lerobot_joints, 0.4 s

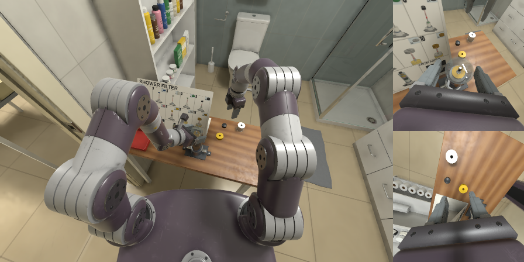R joints -1 37 19 72 0 52 -104, 546 -182 203, 0 0 -100, -97 -26 0, 50. L joints -14 9 50 112 143 45 6, 429 -3 187, 54 -58 -61, -73 -68 0, 78. Torso joints 736. Base. Head 0 56. Camera 14 -1 820, 56 0 -83, 0 -100 0
{"right_j1.pos": -0.9, "right_j2.pos": 37.4, "right_j3.pos": 18.6, "right_j4.pos": 71.6, "right_j5.pos": -0.3, "right_j6.pos": 52.1, "right_j7.pos": -103.9, "right_grip.pos": 53, "left_j1.pos": -14.3, "left_j2.pos": 9.2, "left_j3.pos": 50.0, "left_j4.pos": 112.2, "left_j5.pos": 143.1, "left_j6.pos": 45.2, "left_j7.pos": 6.2, "left_grip.pos": 83, "t1.pos": 735.8, "forward.pos": 0.0, "left.pos": 0.0, "turn_left.pos": 0.0, "pan.pos": -0.1, "tilt.pos": 56.0}

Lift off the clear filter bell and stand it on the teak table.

{"right_j1.pos": -0.9, "right_j2.pos": 37.6, "right_j3.pos": 18.6, "right_j4.pos": 71.4, "right_j5.pos": -0.3, "right_j6.pos": 52.4, "right_j7.pos": -89.0, "right_grip.pos": 53, "left_j1.pos": -14.4, "left_j2.pos": 9.1, "left_j3.pos": 50.0, "left_j4.pos": 112.3, "left_j5.pos": 143.2, "left_j6.pos": 45.1, "left_j7.pos": 6.3, "left_grip.pos": 40, "t1.pos": 735.8, "forward.pos": 0.0, "left.pos": 0.0, "turn_left.pos": 0.0, "pan.pos": 0.0, "tilt.pos": 55.9}
